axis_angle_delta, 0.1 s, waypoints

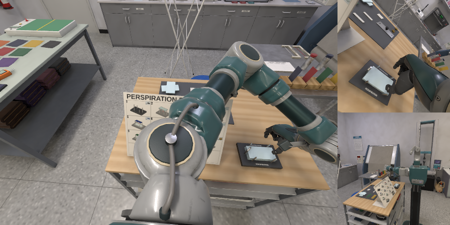R -343 -387 111, -4 -2 -100, 9 -100 2, 37, tips 15 11 124, 15 82 125, 6 44 74, -10 40 66, -21 39 59. Base. Head -86 50. Camera 52 -82 641, 5 -64 -77, -100 -7 0

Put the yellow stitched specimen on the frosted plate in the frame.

position: 0.1 -0.7 0.3; rotation: -0.12 0.35 0.93 5.2; gripper: 3.4; thumb: 0.0 0.2 0.0; index: 0.0 -0.2 0.0; middle: 0.0 0.0 -0.1; ring: 0.0 0.0 0.0; little: 0.0 0.0 -0.2
base: 0.0 0.0 0.0
head: 0.1 0.0
